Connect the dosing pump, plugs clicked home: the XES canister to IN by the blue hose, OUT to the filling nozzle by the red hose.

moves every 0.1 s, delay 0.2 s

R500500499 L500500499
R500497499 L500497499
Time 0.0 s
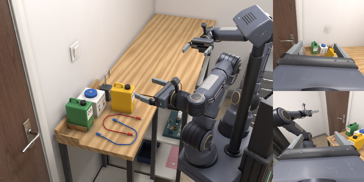C534 R575685607446507416417513554110e661659604 L510675512420507560559491580110e600665541

R500491499e500491500 L500491499e500491500
R500483499e500482500 L500483499e500482500
R500476499e500477500 L500477499e500478500
R500473499e501479498 L500474499e501480500
R500476499e501480499 L501476499e501480500
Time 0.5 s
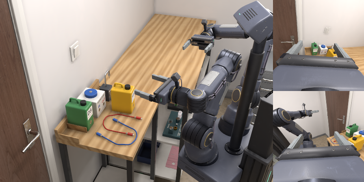C534 R575680607446507416417513554110e661655604 L510670512420507560559491580110e600662541

R500479499e500479500 L501479498e500479500
R500480499e500479500 L500480498e500479500
R500478499e500479500 L500479499e500479500
R501481499e500480500 L500481499e500479500
R501486499e500480502 L500487499e499480500
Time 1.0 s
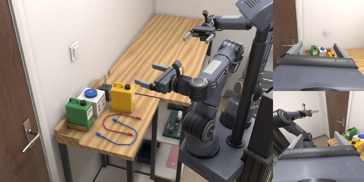C534 R575667607446507416417513554110e661643604 L510657512420507560559491580110e600650541

L500494499
L500499499
hold
hold
hold
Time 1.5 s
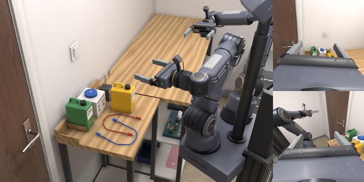C534 R575663607446507416417514554110e661636604 L510653512420507560559491580110e600643541

B500500501
B501501509
B502503523
B504505537
B505506549
B506507560
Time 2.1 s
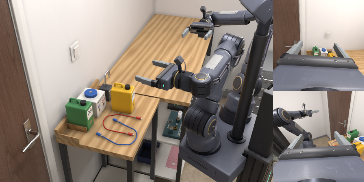C534 R571663605450507414415513550110e658636605 L510653507417507556555491583110e599643540

B506508568
B506509571
B506509572
B506508568
B506507560
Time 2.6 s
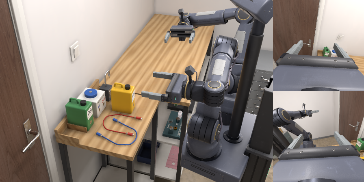C534 R549663591472507404405513528110e635636612 L513653481406507534534491594110e592643536

B505506552
B504505539
B502503526
B501501511
hold
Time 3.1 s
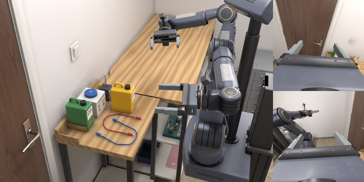C534 R534663576492507401401513509110e612636613 L520653461401507516515491598110e587643530

hold
hold
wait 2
R499500499500501500500
R495502498500502499500
R489504497501505499500
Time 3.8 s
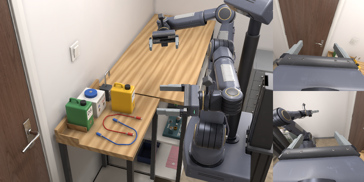C534 R533663575492507401401513509110e610636613 L521653460401507515514491599110e586643529

R482506497501507498500
R477509497501510497500
R471512497501512496500
R466514498502514495500
R462517499502517494500e492500500
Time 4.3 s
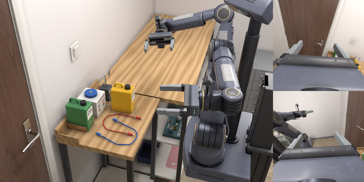C534 R526666574482509402403517519110e609637615 L521653461401507515514491599110e586643529

R460521501503519494500e491500499
R458525503503520493500e490501500
R457529506504522491500e488501501
R457532508505523490500e488500500
R460534512506524490500e487501499
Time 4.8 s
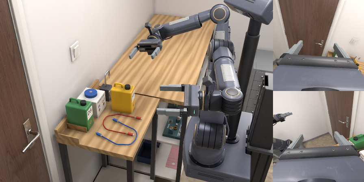C534 R505676575454516412416526548110e603638616 L521653460401507515514491599110e586643529

R463538515507524490500e487501498
R469538518507524490500e486501497
R474539520508524490500e486500496
R480539522509524490500e486500495
R486536524509523490500e487500494
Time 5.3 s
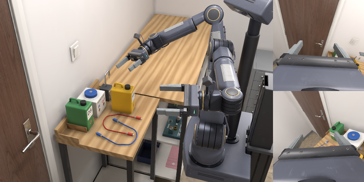C534 R484696582427535441450531581110e595638616 L521653460401507515514491599110e586643529

R491534524510522491500e487500493
R496530524511520492500
R501526523510518493500
R503522523510517494500
R505518521509515494500e490499491
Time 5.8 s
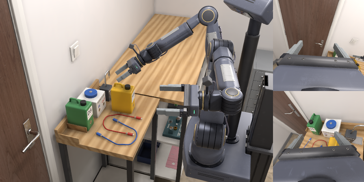C534 R476715595419555482492521597110e588638613 L521653460401507515514491599110e586643529

R507514518508513495500e491498489
R507510514508511496500e493499492
R506507511506509497500e494500495
R505504508504506498500e496500496
R503502505503503499500
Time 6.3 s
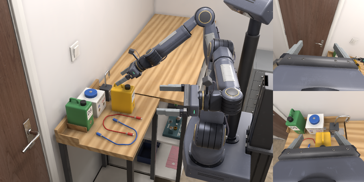C534 R479724606424564513520504598110e583638610 L521653460401507515514491599110e586643529

hold
hold
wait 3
R502498499
hold
hold
